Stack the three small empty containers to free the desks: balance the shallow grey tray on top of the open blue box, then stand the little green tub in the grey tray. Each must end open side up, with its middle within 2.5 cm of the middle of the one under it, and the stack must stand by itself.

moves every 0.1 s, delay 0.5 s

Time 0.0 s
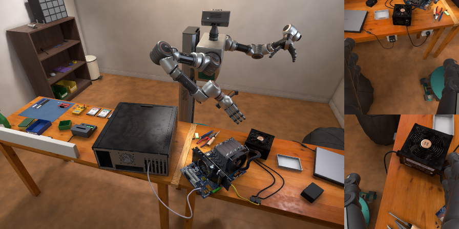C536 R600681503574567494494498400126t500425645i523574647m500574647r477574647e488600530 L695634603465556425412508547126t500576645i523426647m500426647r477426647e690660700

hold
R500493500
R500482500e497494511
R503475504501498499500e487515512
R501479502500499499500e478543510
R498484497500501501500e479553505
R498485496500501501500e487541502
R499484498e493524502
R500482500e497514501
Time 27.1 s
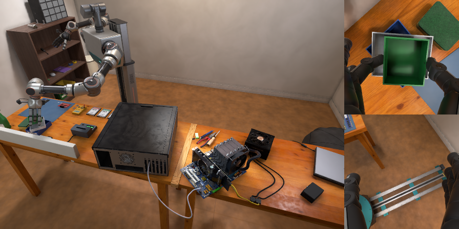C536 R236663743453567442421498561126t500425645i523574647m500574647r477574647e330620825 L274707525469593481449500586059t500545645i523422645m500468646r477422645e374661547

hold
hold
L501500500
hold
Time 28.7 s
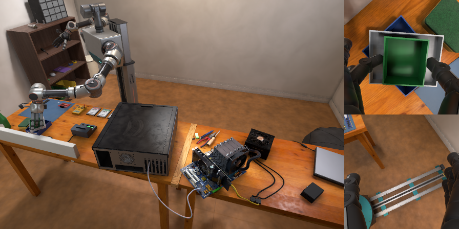C536 R235663743453567442421498561126t500425645i523574647m500574647r477574647e330620825 L275715524468593481449500586064t500547645i523422645m500465647r477422645e375665548

Li500494495r500494495
hold
L500498500i500498498r500498498
L500489500
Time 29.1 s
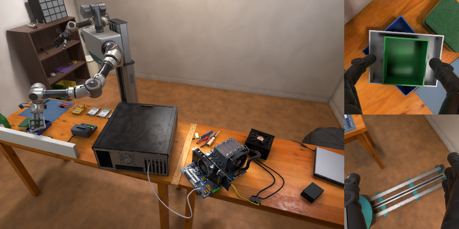C536 R235663743453567442421498561126t500425645i523574647m500574647r477574647e330620825 L275715524468593481449500586082t500553645i523405636m500453647r477405636e375665548

L500478500
L502468502
L505462503
L511458506
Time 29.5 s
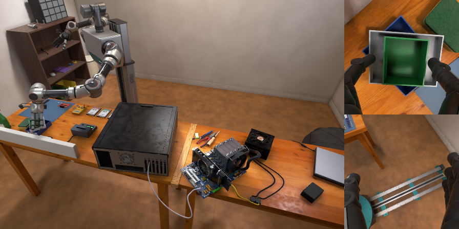C536 R235663743453567442421498561126t500425645i523574647m500574647r477574647e330620825 L275714524468593481449500586080t500550645i523398630m500452647r477398630e375665548

L516457509
L518461510
L517467510
L513474508
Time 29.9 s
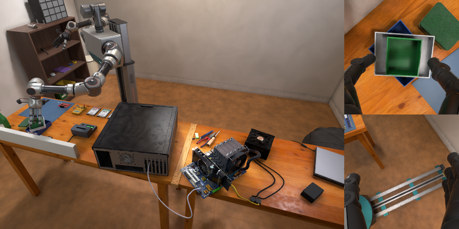C536 R235663743453567442421498561126t500425645i523574647m500574647r477574647e330620825 L275704525468593481449500586080t500550645i523398629m500452647r477398629e376661547

L509482505
L504491502
hold
hold
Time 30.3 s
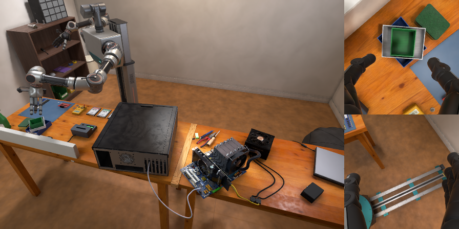C536 R236663743453566442421498561126t500425645i523574647m500574647r477574647e330620825 L282686529468593481448500586080t500550645i523398629m500452647r477398629e381654544

hold
hold
hold
hold
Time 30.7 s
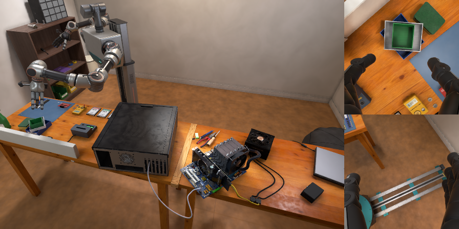C536 R235663743453566442421498561126t500425645i523574647m500574647r477574647e330620825 L285679531468593481448500586080t500550645i523398629m500452647r477398629e383650543

L500500500
hold
hold
hold
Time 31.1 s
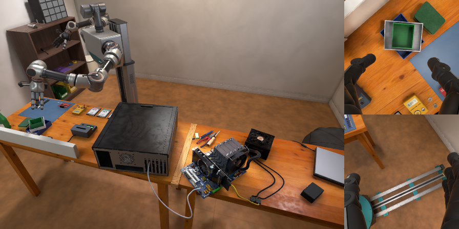C536 R235663743453567442421498561126t500425645i523574647m500574647r477574647e330620825 L285680531468593481448500586080t500550645i523398629m500452647r477398629e383650543

hold
hold
hold
hold
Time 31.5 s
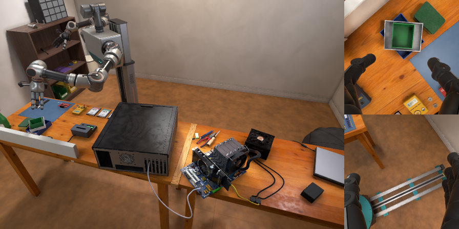C536 R235663743453567442421498561126t500425645i523574647m500574647r477574647e330620825 L285680531468593481448500586080t500550645i523398629m500452647r477398629e383650543

done
